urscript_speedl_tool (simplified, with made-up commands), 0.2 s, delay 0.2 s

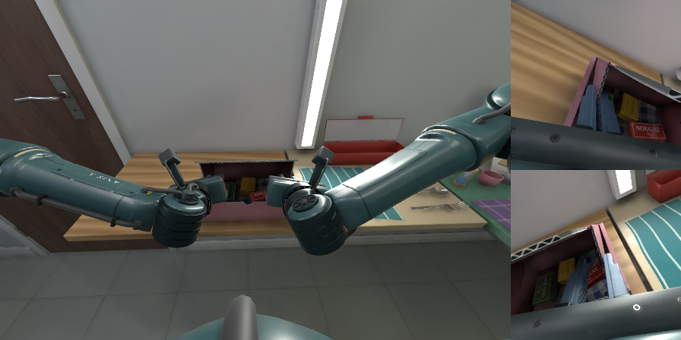R 77 294 339, -1 42 91, 99 16 -6, 22. L -123 306 352, -7 43 90, 98 -16 16, 3. Base. Camera 422, 0 61 79, 100 0 0

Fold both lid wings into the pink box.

right: speedl(in_tool([0.049, 0.072, -0.024, -0.17, -1.23, 0.49]), a=5)
right: rq_move(190)
left: speedl(in_tool([0.000, 0.000, 0.000, 0.00, 0.00, 0.00]), a=5)
left: rq_move(244)
set_base([0.000, 0.000, 0.00])
